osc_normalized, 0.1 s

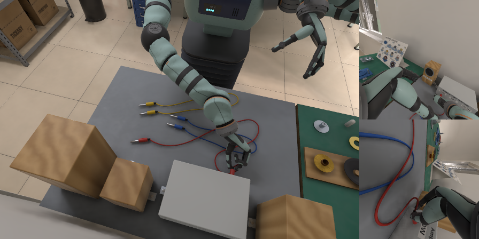R 678 137 44, 72 -2 -69, 3 100 0, 2, tips 13 29 105, 13 51 105, 6 37 62. L 471 194 302, 60 -50 -62, -57 -81 11, 81, tips 13 10 103, 18 -89 104, 3 -89 105. Base. Camera 897 -2 635, -50 -9 -86, -23 97 3

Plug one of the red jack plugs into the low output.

[0.000, 0.000, 0.000, 0.000, 0.000, 0.000, 0.99, 0.003, 0.020, -0.006, 0.000, -0.001, -0.006, 0.000, 0.000, 0.000, 0.000, 0.000, 0.000, 0.000, 0.000, 0.000, -1.00, 0.000, 0.000, 0.000, 0.000, 0.000, 0.000, 0.000, 0.000, 0.000, 0.000, 0.000, 0.000]
